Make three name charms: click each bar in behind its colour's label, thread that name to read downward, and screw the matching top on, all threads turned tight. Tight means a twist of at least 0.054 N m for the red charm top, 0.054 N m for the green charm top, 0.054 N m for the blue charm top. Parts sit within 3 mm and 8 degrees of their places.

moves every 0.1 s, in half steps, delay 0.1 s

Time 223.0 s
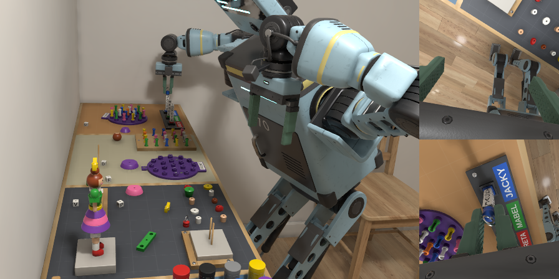C521 R465623701500600499599500485015e540560686 L539580465501600500450501587110e594545416

R500504500501604498500e498492499
R500504500500604500500
R500504500500606500500
R500504500500606500500e497486498
R500504500498598499500
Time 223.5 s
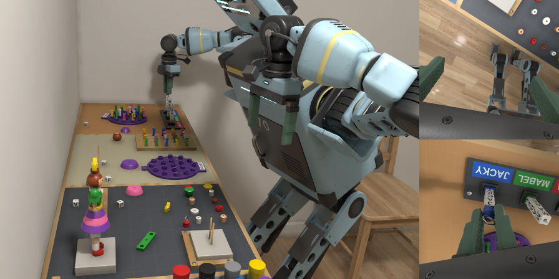C521 R465623701500600500542500409015e539557686 L539580466501600500450501587110e594545416

R500504500498562499500
R500504500500522500500
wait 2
R500500500
R500496500
hold
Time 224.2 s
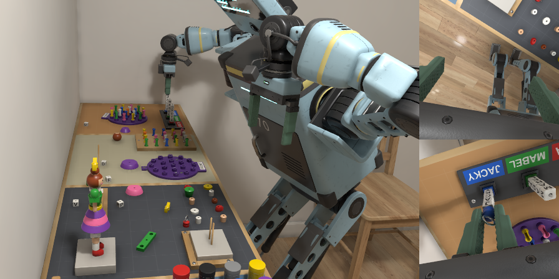C521 R465623701500600499515499401015e539555685 L539580466501600500450501587110e594545416

hold
R500496500500500500500
hold
hold
R500496500500500500513
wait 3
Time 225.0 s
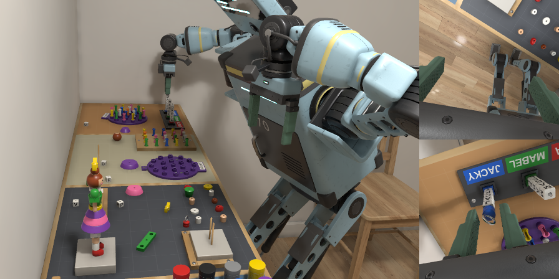C521 R465622701500600499515499401028e539555685 L539580466501600500450501587110e594545416

R500500500500476500500e500512503
R500500500500432500500
R500500500500400500500
R500500500500392500500e500516503
R500500500500392500500
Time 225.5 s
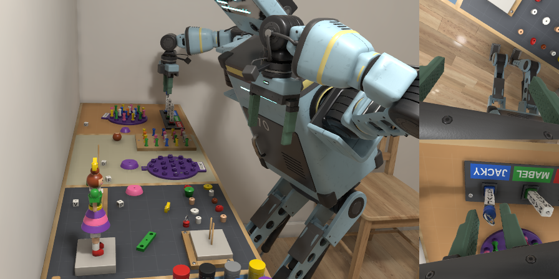C521 R465622701500600499564499423028e539558686 L539580466501600500450501587110e594545416

R500500500500390500500
R500500500500390500500
R500500500500390500500e500516503
R500500500500390500500
R500500500500392500500
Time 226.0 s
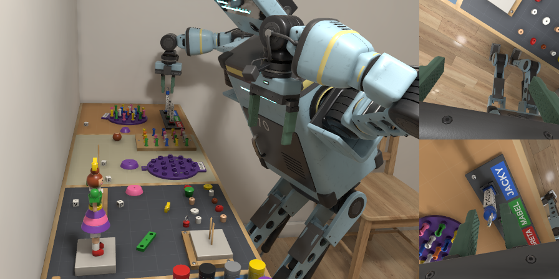C521 R465622701500600499599500515028e540561687 L539580466501600500450501587110e594545416

R500500500500392500500e502512501
R500500500500390500500
R500500500500390500500
R500500500500390500500e500506500
R500500500500390500500
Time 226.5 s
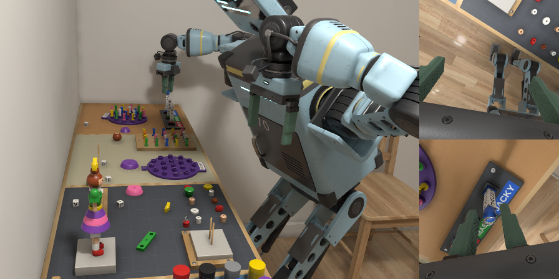C521 R465622701500600499538501592028e540564687 L539580466501600500450501587110e594545416

R500500500500392500500e499512502
R502500501500390500500
R500502500500390500500
R500500500500390500500e500506500
R500500500500390500500
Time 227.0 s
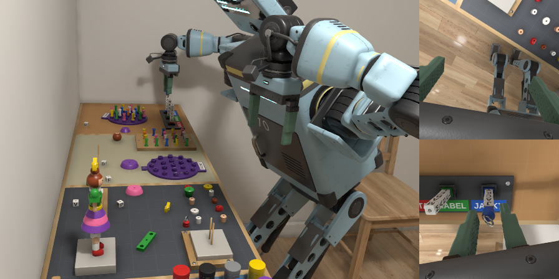C521 R465623701500600499441501581028e540566687 L539580466501600500450501587110e594545416

R500500500500390500500e499510502
R500500500500392500500
R500500500500392500500
R500500500502390501500e500506500
R500500500502390501500
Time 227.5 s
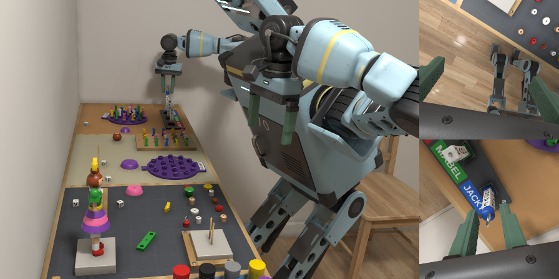C521 R465623701501600499400501501028e540567687 L539580466501600500450501587110e594545416

R500500500500390500500e500506500
R500500500500392500500
R500500500500392500500e500506500
R500500500500414500500
R500500500500458500500
